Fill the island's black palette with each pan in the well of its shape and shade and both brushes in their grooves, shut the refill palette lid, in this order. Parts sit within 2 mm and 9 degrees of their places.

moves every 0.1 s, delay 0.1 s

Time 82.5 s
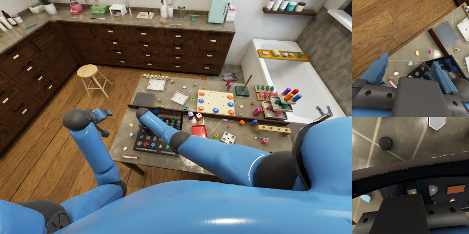C557 R453709355500600500599500485031e506624301 L404639340479583552582485556094e437647257

hold
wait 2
R503490499
R509481498
R523479494
R536479490500500500473
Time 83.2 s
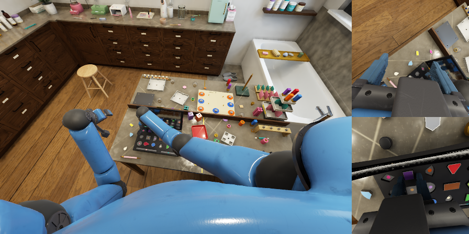C557 R455704355500600500599500485027e510628299 L404639340479583552582485556094e437647257

R549479487
R558479487500499500500
R563482491
R565486496499498499500
R567489500
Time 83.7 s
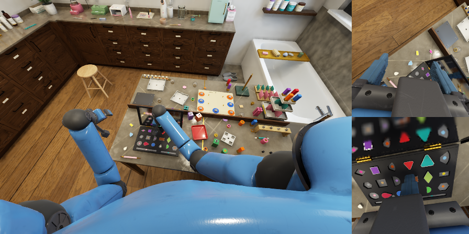C557 R481693349499600501599501486000e529642285 L404638340479583552582485556094e437647258

R567492503500498499500
R567495507500498499500
R567496509500498499500
R567496510500498499500
R567497512500498499500
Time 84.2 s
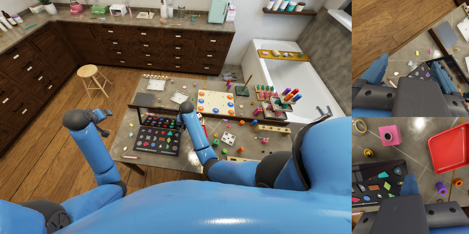C557 R518689351499600500599501490000e544647277 L404639340479583552582485556094e437647258

R566498514500498499500
R566497516500497499500
R566498519
R565499522500498499500
R564501523500498499500
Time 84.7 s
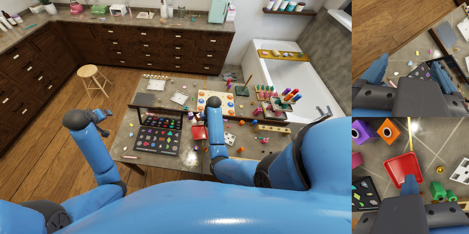C557 R554688359499600500600501494000e552646281 L404639340479583552582485556094e437647258

R563502524500498499500
R562503525
R560504524500499499500
R548503519
R534502513
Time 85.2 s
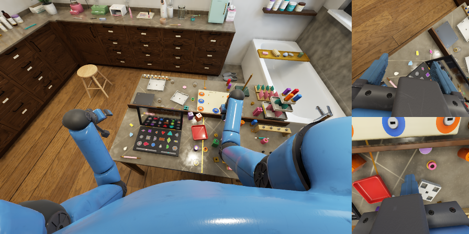C557 R587689372499600500600501497000e563640296 L404639340479583552582485556094e437647257

R518501507
hold
R501499500
hold
hold
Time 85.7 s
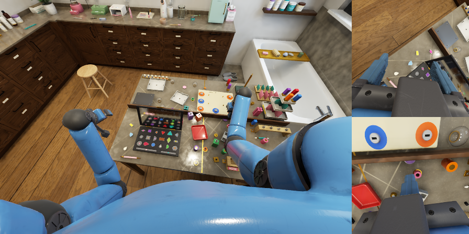C557 R597690375500600500600500497000e568636301 L404639340479583552582485556094e437647258

hold
R500499503500500500540
R500498505500501500540
R501503506500503500540
R501510505500505500540
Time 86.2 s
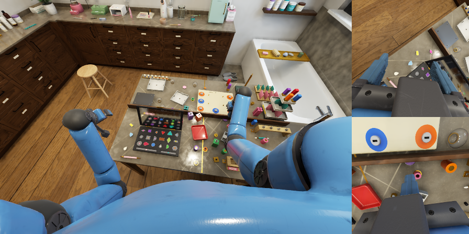C557 R597690377500600500600500496000e568636302 L404639340479583552582485556094e437647258

R500515502500504500540
R500518501500503500532
R500519500
R500519500
R500519500
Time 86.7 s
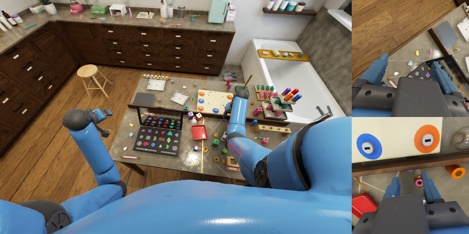C557 R597699378500600500600500490049e569635303 L404639340479583552582485556094e437647257

R500519500
R500518500
R500517500
R500514500
R500510499
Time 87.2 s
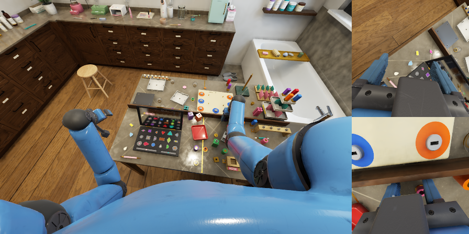C557 R597709378500600500600500490049e569634305 L404639340479583552582485556094e437647257

hold
hold
R500500500
hold
hold
R500499500500500500484
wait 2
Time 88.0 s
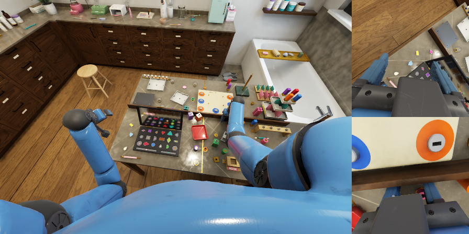C557 R597711378500600500600500490049e569633305 L404639340479583552582485556094e437647257

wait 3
R500500500500500500495
hold
hold
R500488500
R500473500
R499458499
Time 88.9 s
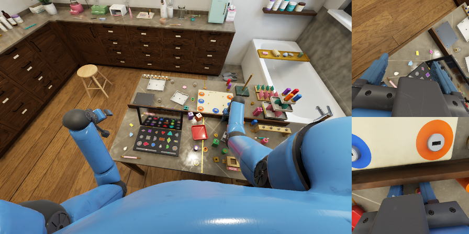C557 R597709378500600500600500490037e569634305 L404639340479583552582485556094e437647257

R495448497500499500500
R482455492500495500500
R467470486500491500500
R454484481499487500500
R444493478499483501500
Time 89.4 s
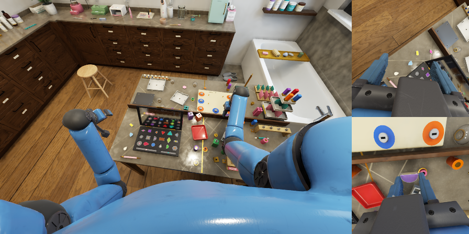C557 R589687375500600501600500497037e564638299 L404639340479583552582485556094e437647258

R441499476500480501500
R440501476500478500500
R441502477501476500500
R441503477501474501500
R441504478501473501500
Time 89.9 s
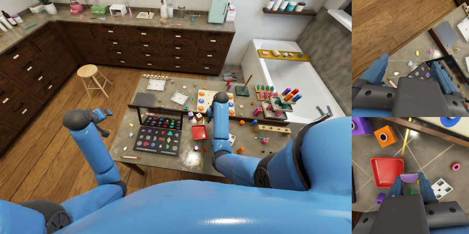C557 R558685363501600502594499535037e553645284 L404639340479583552582485556094e437647258

R441504479500473500500
R441505480499473500500
R441506481498473500500
R440507483498473500500
R439508485499473500500
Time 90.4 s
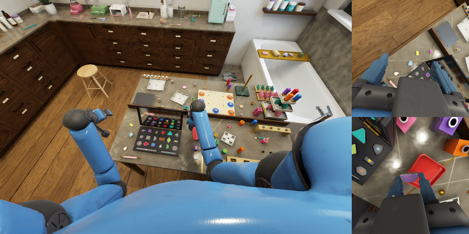C557 R526688352500600501565499576037e546647276 L404639340479583552582485556094e437647258

R439510488499474501500
R439512490499475501500
R438513492500477501500
R437514493500479501500
R439513494500482501500
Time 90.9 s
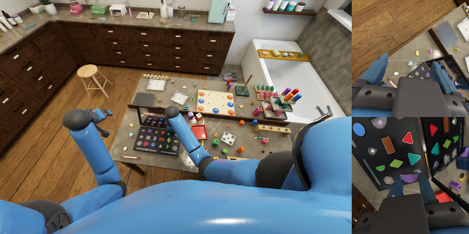C557 R492693345500600500522500598037e536645279 L404639340479583552582485556094e437647258

R443511494500485501500
R455509495500489501500
R470506496500494501500
R485503498
R495500500500499500500
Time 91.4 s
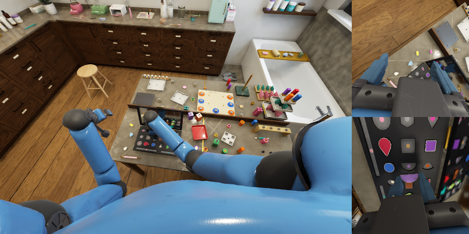C557 R466699343500600500498500600037e523640286 L404639340479583552582485556094e437647257

hold
R501500500
hold
hold
R501505500
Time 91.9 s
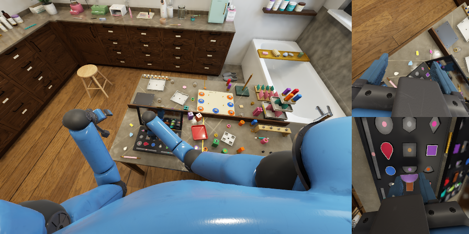C557 R465699343500600500497500600037e521639286 L404639340479583552582485556094e437647258

R502511500
R502517500
R501519500
R500515500
R500509500
